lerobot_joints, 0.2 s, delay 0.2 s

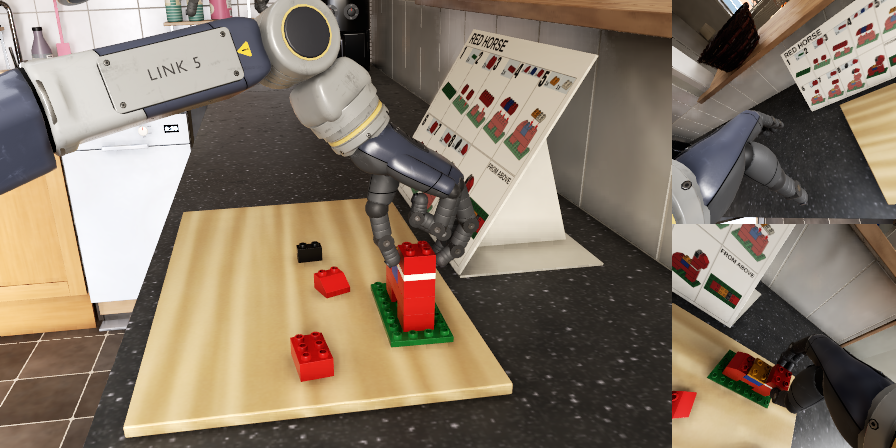R joints 68 66 -78 83 47 -65 31, 571 -414 1000, 1 1 -100, 96 -29 1, 32, tips 15 23 124, 24 70 125, 7 69 125, -10 43 56, -22 42 50. L joints 37 92 -60 96 64 -98 51, 536 146 1218, 0 0 -100, -100 0 0, 96, tips 15 12 123, 21 -106 124, 4 -106 125, -13 -107 122, -28 -104 102. Torso joints 660. Base. Camera 285 -906 1253, 35 86 -36, 92 -39 -3
{"right_j1.pos": 67.6, "right_j2.pos": 66.3, "right_j3.pos": -77.7, "right_j4.pos": 83.1, "right_j5.pos": 46.6, "right_j6.pos": -65.3, "right_j7.pos": 31.1, "right_grip.pos": 33, "right_thumb_x.pos": 15.2, "right_thumb_y.pos": 22.5, "right_thumb_z.pos": 124.2, "right_index_x.pos": 23.7, "right_index_y.pos": 69.6, "right_index_z.pos": 125.3, "right_middle_x.pos": 7.2, "right_middle_y.pos": 69.4, "right_middle_z.pos": 124.8, "right_ring_x.pos": -10.0, "right_ring_y.pos": 43.2, "right_ring_z.pos": 55.8, "right_little_x.pos": -22.0, "right_little_y.pos": 42.1, "right_little_z.pos": 50.4, "left_j1.pos": 36.6, "left_j2.pos": 92.4, "left_j3.pos": -60.5, "left_j4.pos": 95.8, "left_j5.pos": 63.8, "left_j6.pos": -97.9, "left_j7.pos": 50.8, "left_grip.pos": 100, "left_thumb_x.pos": 15.1, "left_thumb_y.pos": 12.0, "left_thumb_z.pos": 123.1, "left_index_x.pos": 21.1, "left_index_y.pos": -105.7, "left_index_z.pos": 124.2, "left_middle_x.pos": 4.0, "left_middle_y.pos": -106.2, "left_middle_z.pos": 125.3, "left_ring_x.pos": -12.5, "left_ring_y.pos": -106.9, "left_ring_z.pos": 121.5, "left_little_x.pos": -28.1, "left_little_y.pos": -104.4, "left_little_z.pos": 102.2, "t1.pos": 659.6, "forward.pos": 0.0, "left.pos": 0.0, "turn_left.pos": 0.0}

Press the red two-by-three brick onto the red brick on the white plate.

{"right_j1.pos": 67.6, "right_j2.pos": 66.3, "right_j3.pos": -77.6, "right_j4.pos": 83.2, "right_j5.pos": 46.7, "right_j6.pos": -65.3, "right_j7.pos": 31.0, "right_grip.pos": 39, "right_thumb_x.pos": 15.2, "right_thumb_y.pos": 20.0, "right_thumb_z.pos": 124.2, "right_index_x.pos": 23.7, "right_index_y.pos": 73.8, "right_index_z.pos": 125.3, "right_middle_x.pos": 6.1, "right_middle_y.pos": 73.7, "right_middle_z.pos": 124.8, "right_ring_x.pos": -9.9, "right_ring_y.pos": 41.0, "right_ring_z.pos": 62.9, "right_little_x.pos": -22.0, "right_little_y.pos": 40.2, "right_little_z.pos": 55.4, "left_j1.pos": 36.6, "left_j2.pos": 92.4, "left_j3.pos": -60.5, "left_j4.pos": 95.9, "left_j5.pos": 63.8, "left_j6.pos": -97.9, "left_j7.pos": 50.9, "left_grip.pos": 100, "left_thumb_x.pos": 15.1, "left_thumb_y.pos": 12.0, "left_thumb_z.pos": 123.1, "left_index_x.pos": 21.1, "left_index_y.pos": -105.7, "left_index_z.pos": 124.2, "left_middle_x.pos": 4.0, "left_middle_y.pos": -106.2, "left_middle_z.pos": 125.3, "left_ring_x.pos": -12.5, "left_ring_y.pos": -106.9, "left_ring_z.pos": 121.5, "left_little_x.pos": -28.1, "left_little_y.pos": -104.4, "left_little_z.pos": 102.2, "t1.pos": 659.8, "forward.pos": -0.2, "left.pos": -0.1, "turn_left.pos": 0.0}
